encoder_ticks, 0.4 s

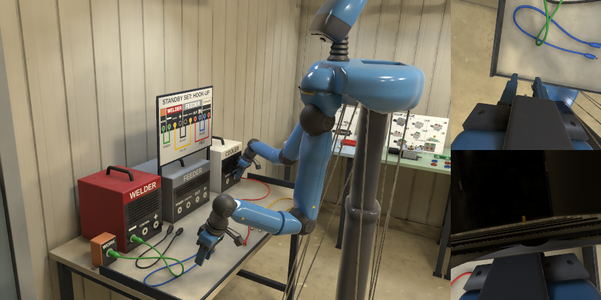R joints 47 25 67 13 -71 -34, 511 -612 904, 39 -11 -91, -27 -96 0, 13. L joints 38 -2 118 16 -103 -48, 408 398 982, 33 -9 -94, -26 -97 0, 34. Torso joints 785. Base. Camera 60 1505 1713, 23 -93 -29, -97 -25 3
2586,2334,2805,2197,1238,1662,13,2486,2023,3396,2233,871,1503,34,785,0,0,2048

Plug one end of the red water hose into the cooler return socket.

2588,2334,2806,2198,1235,1660,27,2486,2022,3396,2233,871,1503,34,785,0,0,2048
